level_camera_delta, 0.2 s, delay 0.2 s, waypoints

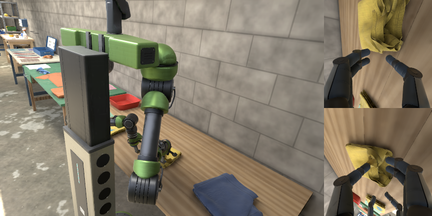R 74 764 1039, 13 88 46, -50 46 -73, 34, tips 0 -26 145, 12 25 147, -12 25 147. L -55 761 1129, 53 72 46, -45 69 -56, 36, tips 0 27 146, 12 -26 147, -12 -26 147. Base. Camera 850, 3 39 92, 100 -7 0

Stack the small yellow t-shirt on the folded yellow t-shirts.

R498496527471510517501t500500500i500500500m500500500 L497489536511525503502t500501500i500499500m500499500 B500500500
